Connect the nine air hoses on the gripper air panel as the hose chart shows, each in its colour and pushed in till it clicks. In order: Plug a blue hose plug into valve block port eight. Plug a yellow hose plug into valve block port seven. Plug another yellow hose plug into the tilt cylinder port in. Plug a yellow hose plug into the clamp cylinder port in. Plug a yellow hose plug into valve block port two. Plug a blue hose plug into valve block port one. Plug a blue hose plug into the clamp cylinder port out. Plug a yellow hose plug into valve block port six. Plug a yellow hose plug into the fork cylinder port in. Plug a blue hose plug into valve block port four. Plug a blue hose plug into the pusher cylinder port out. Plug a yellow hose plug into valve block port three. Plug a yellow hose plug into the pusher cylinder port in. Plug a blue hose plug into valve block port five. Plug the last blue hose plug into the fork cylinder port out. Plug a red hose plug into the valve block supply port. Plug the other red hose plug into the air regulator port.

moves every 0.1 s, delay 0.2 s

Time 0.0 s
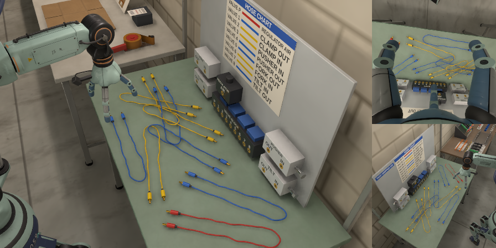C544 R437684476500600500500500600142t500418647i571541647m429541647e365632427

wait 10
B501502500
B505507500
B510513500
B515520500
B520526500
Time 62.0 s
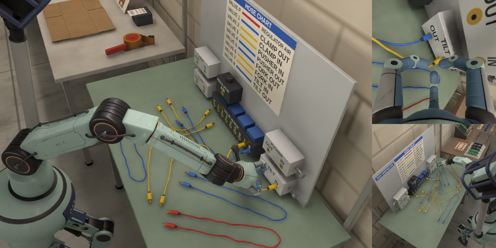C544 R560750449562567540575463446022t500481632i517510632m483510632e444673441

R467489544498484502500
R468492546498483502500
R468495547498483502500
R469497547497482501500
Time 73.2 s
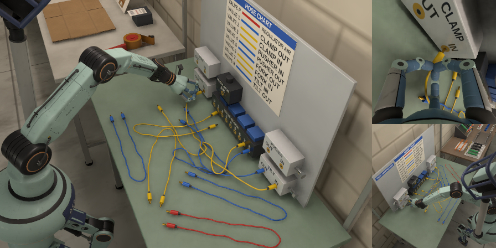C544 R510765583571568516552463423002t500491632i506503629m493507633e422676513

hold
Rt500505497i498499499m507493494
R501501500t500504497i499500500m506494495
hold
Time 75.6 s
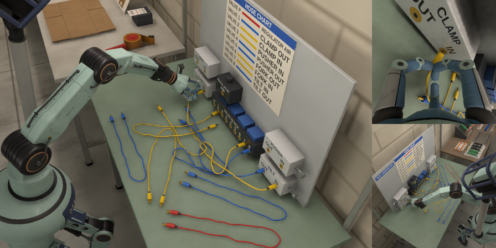C544 R511764583572568516552463423002t500490632i506503629m492507633e422677514

R512500503501500499500
R510500502
R511500502
hold
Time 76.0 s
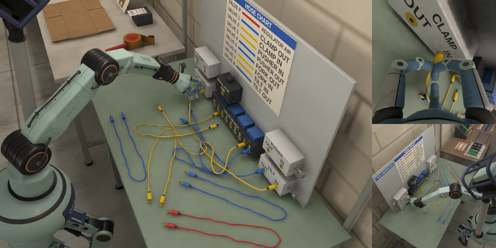C544 R513764584572567516552463423002t500490632i505503628m492507633e423678514

R511500503
hold
hold
R507500500t500508496i496498498m510492492
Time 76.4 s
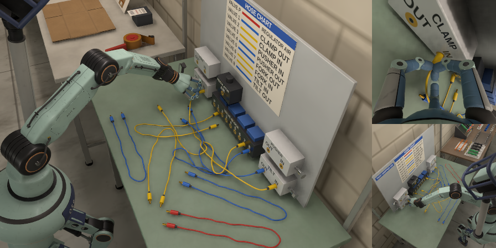C544 R513764584572567516552463423002t500490632i505503628m492507633e423679514

R502500498t500502499i502501502m504496496
R501500498t500496501i508504504m496500499
R501500498t500493501i509506504m494502500
R499498498t500493501i508505503m493502500
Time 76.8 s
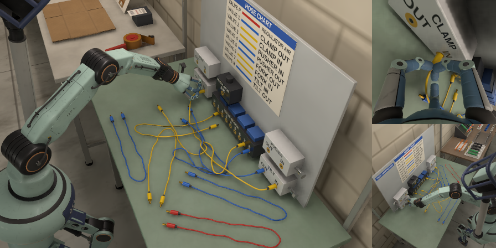C544 R513763584573567516552463423002t500490632i505503628m492507633e423678514

R496496498
R493490497t500499500m498501500
R490484495t500498500i503502501m498501501
R487478494500499500500t500499500i502501500m498501500
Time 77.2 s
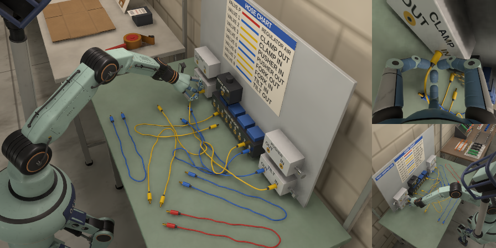C544 R512762583573567516551463422017t500482633i514508632m486508632e422676513

R484474492499497500500
R480472489498491500500
R477472487498486500500
R477477485497481500500
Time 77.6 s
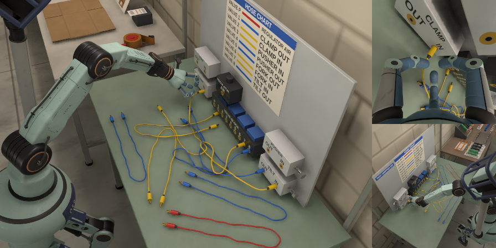C544 R507754581573567518553463424021t500481633i516509632m484509633e419667509

R479484485496477500500
R481489485496475499500
R482493486497475499500
R483497487497474500500
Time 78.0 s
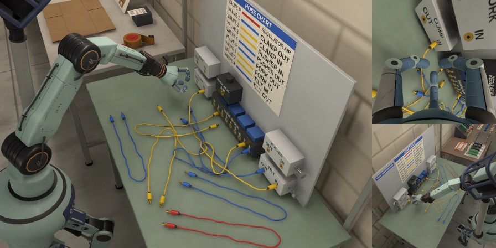C544 R497743575566567534571459442022t500481633i516509632m483509632e413653497

R484500487496473501500
R484503486495472501500
R484505486496470500500
R485508488496469501500
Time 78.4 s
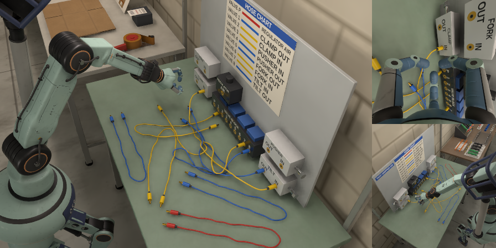C544 R489741570551568553586455475022t500481633i516509632m483509632e411646486

R486510489495468501500
R486514489494468502500
R486516490494469503500
R487521492494469504500
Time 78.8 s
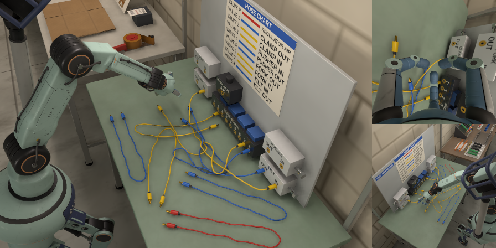C544 R482744565524572565587455518022t500481633i516509632m483509632e414646481

R487526494494469504500
R488531497494474505500
R490532500495482505500
R492528502496490504500
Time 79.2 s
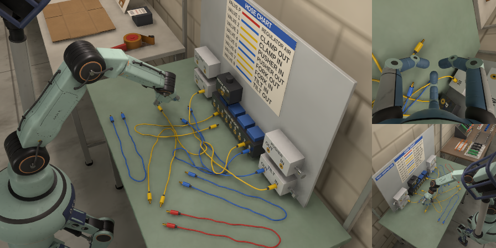C544 R475751562495578562574461555022t500481633i516509632m483509632e422653483

R495522503498496503500
R497515503499499502500
R499508502
R499504501
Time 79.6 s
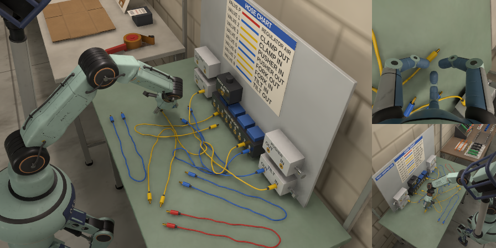C544 R471764562476581554561469573022t500481633i516509632m483509632e429662488

hold
hold
hold
R500501501500498501500
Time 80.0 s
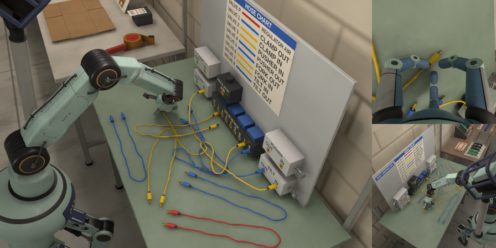C544 R470767562475581553561470574022t500481633i516509632m483509632e430663489

R500502501500496501500
R500504501500497500500
R499505502
R499506502
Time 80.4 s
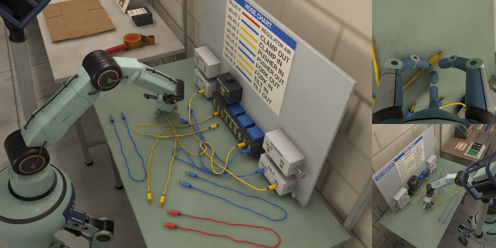C544 R470768563473581552559471576022t500481633i516509632m483509632e431665489

R499506501
R500505500
R500505500
R500505500
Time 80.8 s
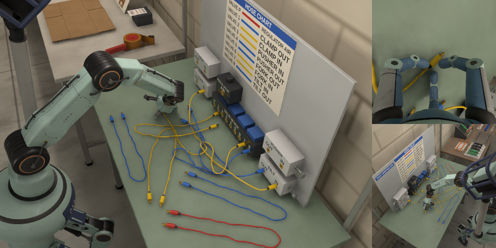C544 R470770563473581552558471576022t500481633i516509632m483509632e431666490

R500506500
R500506500
R500500500
hold
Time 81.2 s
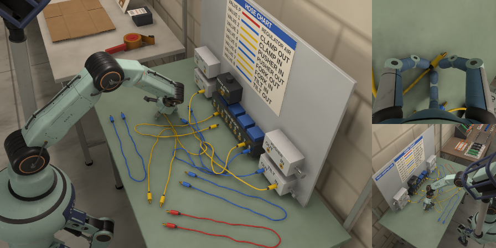C544 R470772563473581552558471576021t500482632i516509632m484510632e432667491

Rt500499500
hold
Rm500500501
hold
Rt500505500i496498500m504498500
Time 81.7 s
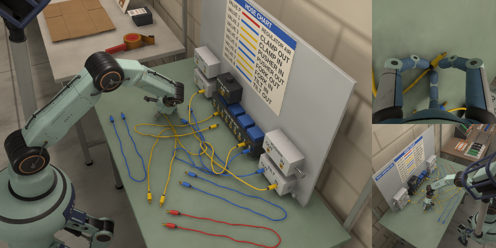C544 R470772563473581552558471576022t500481632i516509632m484510632e432667491

R499501500m504497500
R499502500i496498500m504497500
Rt500504500i496498500m504497500
Rt500504500i501500500m504497500
Rt500499500m504497500
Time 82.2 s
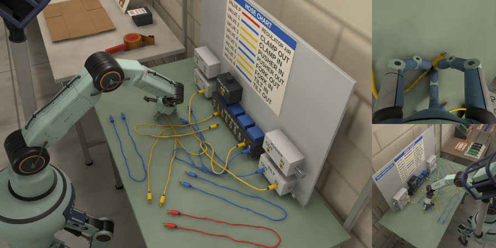C544 R469772563473581552558471576014t500486632i514508632m488507633e432667491

R501502501t500500499i499499500m501500500
Rt500502498i495497497m503498497
Rt500504498i493497497m504498496
Ri494497497
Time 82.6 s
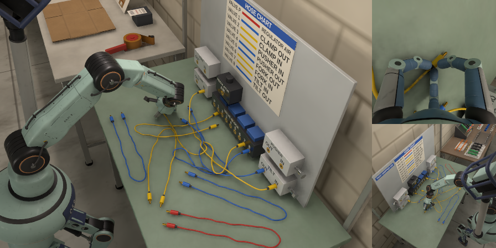C544 R470772563473581552558471576012t500486632i515508633m490506633e432667491

hold
Ri497498499
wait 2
R500501501m503497498
R500499500i498499501
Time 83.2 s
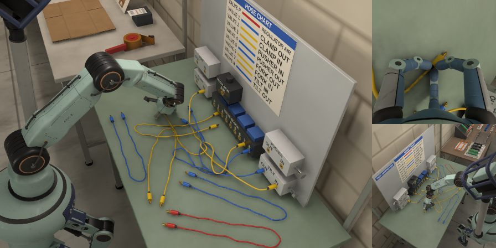C544 R470772563473581552558471576009t500487633i512506631m491506632e432667491

R499497500503500502500
R500495500507500504500
R501493499511500506500t500504497i498499499m504497497
R501490499512500506500t500505497i497498498m505496496
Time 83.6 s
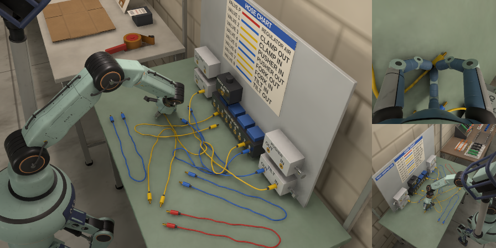C544 R469771563472580554559470575008t500488632i511506632m490505632e432667490

R501485499509500503500i496498498m506495496
R503479498504502499500t500506497m506494495
R507475496500508496500
R512475495498515496500i495497497m507496495
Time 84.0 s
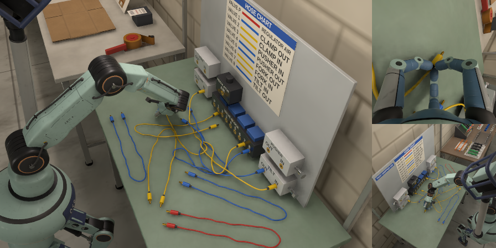C544 R470768563467569564561464571007t500488632i510506631m491506632e434668487

R517477494496521496500
R519482492495525495500
R520486491496528495500t500505497i496498498m508495495
R520490490497528496500t500506496i496498498m509494494
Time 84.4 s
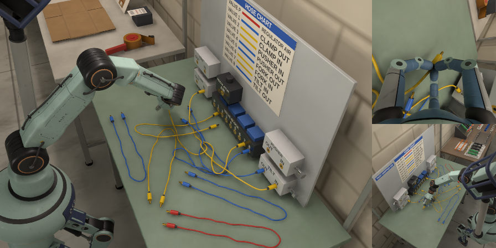C544 R475756561484572568572461558004t500489632i507504630m492506632e427658483

R521493488497528497500t500507496m510493493
R522495487497527497500i495497497m510492492
R522497486498528497500t500508496
R521499485498528497500t500508495
